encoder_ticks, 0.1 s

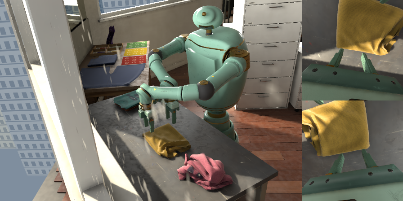R joints 99 -14 -105 67 123 -91 107, 446 132 900, -1 0 -100, 0 -100 0, 55. L joints 89 21 -87 70 115 -105 -99, 583 134 899, -1 1 -100, 1 100 1, 55. Torso joints 300. Base. Camera 1070 1198 1676, -38 -80 -47, -88 47 -8
3173,1889,856,2812,3452,1011,3269,55,3059,2292,1062,2842,3355,849,925,55,300,0,0,2048

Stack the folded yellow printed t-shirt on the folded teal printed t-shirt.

3172,1885,856,2805,3453,1009,3268,55,3058,2295,1063,2843,3354,850,923,55,300,0,-40,2048
